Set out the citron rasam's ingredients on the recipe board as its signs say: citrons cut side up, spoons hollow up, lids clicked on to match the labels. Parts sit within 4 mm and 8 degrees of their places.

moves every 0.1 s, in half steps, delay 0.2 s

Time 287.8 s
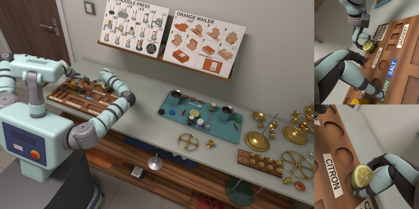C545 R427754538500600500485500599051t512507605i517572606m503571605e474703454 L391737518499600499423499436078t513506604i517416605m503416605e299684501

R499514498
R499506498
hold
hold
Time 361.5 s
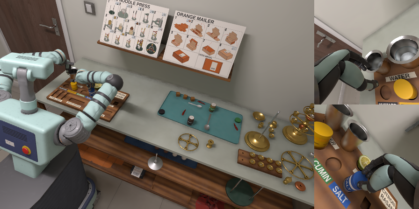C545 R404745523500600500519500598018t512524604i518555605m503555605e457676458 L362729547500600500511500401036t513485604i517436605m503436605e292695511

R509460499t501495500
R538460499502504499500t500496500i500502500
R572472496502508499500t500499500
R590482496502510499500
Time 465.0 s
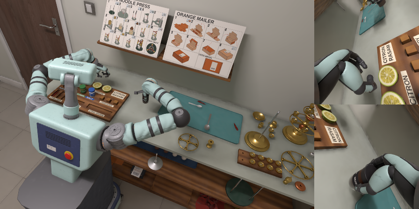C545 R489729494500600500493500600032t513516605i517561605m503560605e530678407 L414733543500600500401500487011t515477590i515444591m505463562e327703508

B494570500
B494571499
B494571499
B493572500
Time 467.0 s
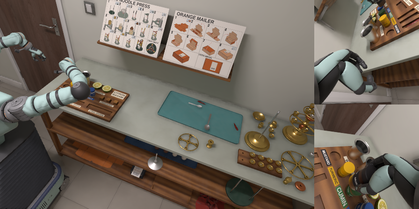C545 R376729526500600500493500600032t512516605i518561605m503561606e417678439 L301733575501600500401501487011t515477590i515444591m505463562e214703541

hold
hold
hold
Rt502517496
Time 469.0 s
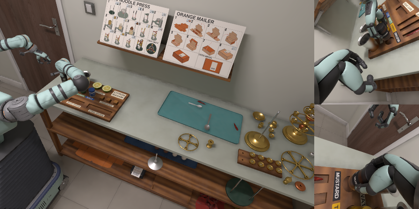C545 R352745543500600500452500588032t514516604i518561605m504560605e409688466 L314733568500600500401500488011t515477590i515444591m505463562e223703543

hold
hold
R498516501
R498534501
R497532499
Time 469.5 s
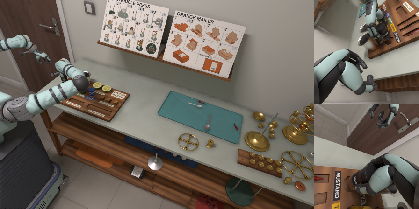C545 R352747543500600500452500588032t514516604i518561605m504560605e409689466 L314733568500600500401500488011t515477590i515444591m505463562e223703543

R499524498500500500500
R501518497
R499514498
R499508498
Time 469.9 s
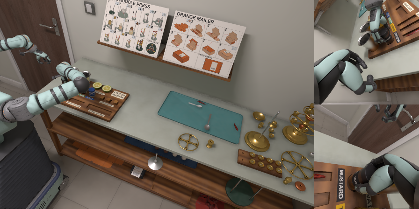C545 R352753544500600500452500588032t514516604i518561605m504560605e409693467 L314733568500600500401500488011t515477590i515444591m505463562e223703543

hold
hold
Rt500509499i499495499m500497499
Rt499500500i500499500m500499500
Rt500499500i500501500m500501500
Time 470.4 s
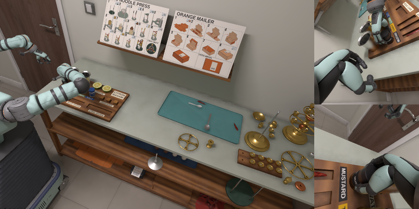C545 R352755544500600500452500588037t514513604i518563605m504562605e409693468 L314733568500600500401500488011t515477590i515444591m505463562e223703543

Rt500499500i500502500m500502500
Rt500498500i500502500m500503500
Rt500498500i500503500m500503500
Rt500492500i500508500m500509500
Rt499492500i500510500m500510500
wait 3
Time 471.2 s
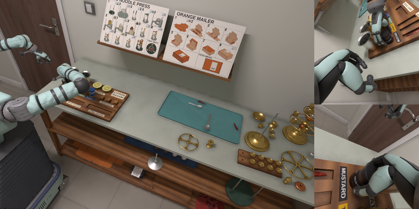C545 R352755544500600500452500588052t513507605i518571605m504571605e409693468 L314733568500600500401500488011t515477590i515444591m505463562e223703543

hold
R498490497
R499476496
R499462496
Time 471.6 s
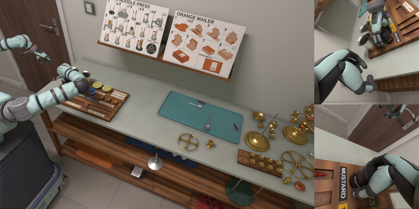C545 R352754544500600500452500588056t513505605i518573605m504573605e409693468 L314733568500600500401500488011t515477590i515444591m505463562e223703543

R499454496
R498450497
R499452498
R499462498
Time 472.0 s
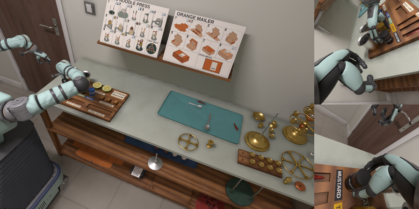C545 R352745543500600500452500588056t513505605i518573605m504573605e409689466 L314733568500600500401500488011t515477590i515444591m505463562e223703543

R499478498
R501490497t500506500i500494500m500494500
Rt500512500i500489500m500489500
R499498498t500512500i500488500m500488500
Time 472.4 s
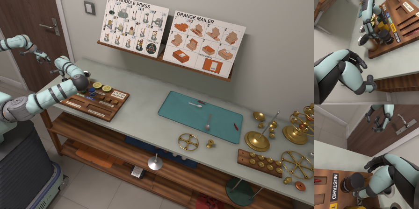C545 R352740543500600500452500588054t513505605i518572605m504572605e409686466 L314733568500600500401500488011t515477590i515444591m505463562e223703543

R499500498t500511500i500488500m500488500
R499502498t500510500i500495500m500495500
R499502498t500505500i500495500m500494500
R499504498t500504500i500496500m500496500
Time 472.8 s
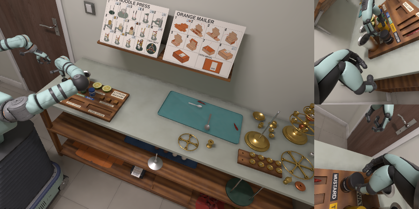C545 R352741543500600500452500588026t513520605i518559605m504559606e409687466 L314733568500600500401500488011t515477590i515444591m505463562e223703543

R499504498t500501500i500498500m500499500
R499506498t500507498i499495499m500498499
R501506497t500502500i500499500
R499504496t500507498i500495499m500496499
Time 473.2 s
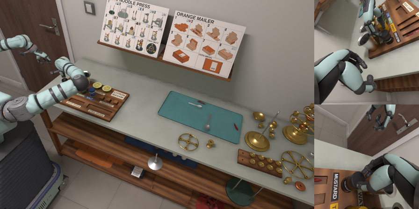C545 R352743543500600500452500588018t513525604i518554605m504556605e409688466 L314733568500600500401500488011t515477590i515444591m505463562e223703543

Rt500499500i500501500m500499500
R499498498t500498500
hold
Rt500498501
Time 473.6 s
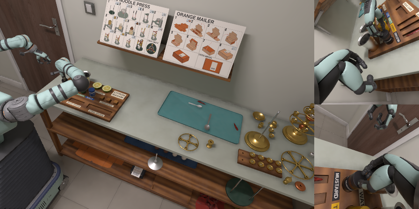C545 R352744543500600500452500588017t513525604i518554605m504554605e409688466 L314733568500600500401500488011t515477590i515444591m505463562e223703543

R499500498
R499506498
R498510497
R498514497
R501518497 L499498498
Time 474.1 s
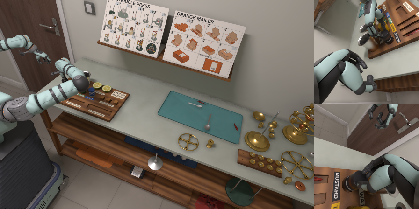C545 R352744543500600500452500588018t513524604i517555605m504554605e409688466 L314733568500600500401500488011t515477590i515444591m505463562e223703543

R501522497i500500501m500501501
R502526499
R502528499i501501501m500502501
Rt501501500
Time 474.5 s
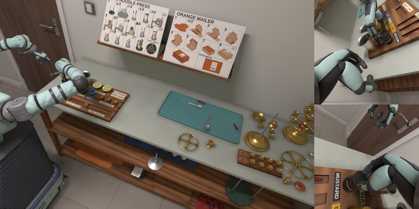C545 R352745543500600501452499588018t512523604i517554605m504553604e409689466 L313733567500600500401500488011t515477590i515444591m505463562e223703543

Rt501502500
hold
Rm500503502
Ri501502501
R500490500t501499500i501506501m499507502
R502472499i501507501m499508502
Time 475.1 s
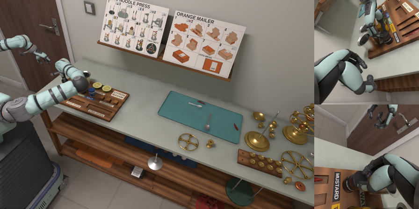C545 R352745543499600501452499588018t512523604i518554605m504553605e409689466 L313733567500600500401500488011t515477590i515444591m505463562e223703543

R487462484500498500500t500497500i500504500
R466462455500494500500i499500500m500500499
R451470436499490498500m501498499
R447482434499486498500
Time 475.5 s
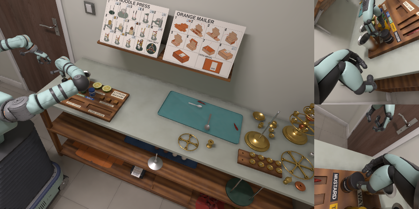C545 R349739540500600500450500587026t513521604i518559606m503560606e409685465 L314733568500600500401500488011t515477590i515444591m505463562e222703543

R451492444497488499500t500494500i500504499m500504499
R461496456498492501500t500489500i500510500m500510500
R476496470498494501500t500484500i500515500m500515500
R490496485t500482500i500518500m500517500
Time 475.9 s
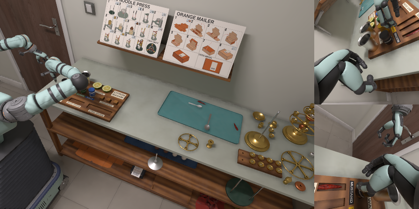C545 R339737528501600499444501583029t513519604i518560605m504561605e409683463 L313733568500600500401500488011t515477590i515444591m505463562e222703543

Rt500481500i500518500m500518500
R499498498500500500500t500483499i500516499m500517500
Ri500510498
hold
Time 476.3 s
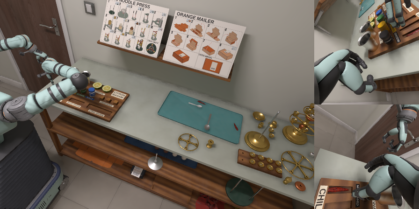C545 R337736526501600499442501582072t513497605i518582606m503581606e409682463 L313733568500600500401500488011t515477590i515444591m505463562e222703543

hold
hold
Ri499503499m500489500
Ri497503499m500465491
Ri496503499m501452471
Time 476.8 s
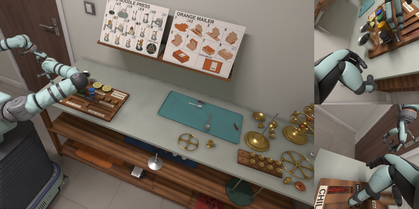C545 R337736526501600499442501582081t513490603i517587605m503584606e409682463 L314733568500600500401500488011t515477590i515444591m505463562e222703543

Ri496501499m502460460
Rm502480466
hold
hold
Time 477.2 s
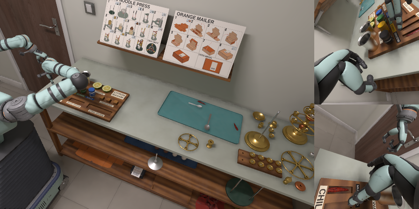C545 R337736526501600499442501582060t513490603i513586605m505538569e409682463 L314733568500600500401500488011t515477590i515444591m505463562e222703543

Rm500500498
Rm500500499
hold
B500497500
B501493500
B501490500
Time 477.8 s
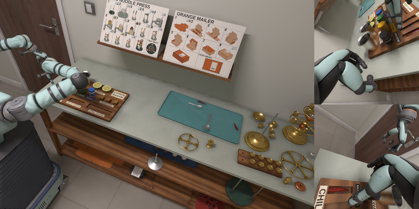C545 R338736526501600499442502582059t513490603i513585605m505537563e410682463 L314733568500600500401500488011t515477590i515444591m505463562e223703543

B501487500
B501483500
B502479499
B502475499
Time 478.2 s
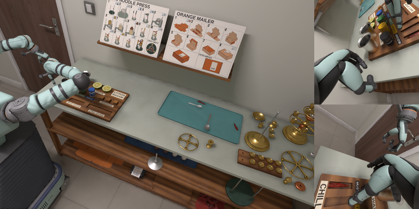C545 R343736524501600499442502582059t513490603i513585605m505537563e415682461 L319733566500600500401500488011t515477590i515444591m505463562e228703541

B502472500
B503469500
B503466499
B503463499
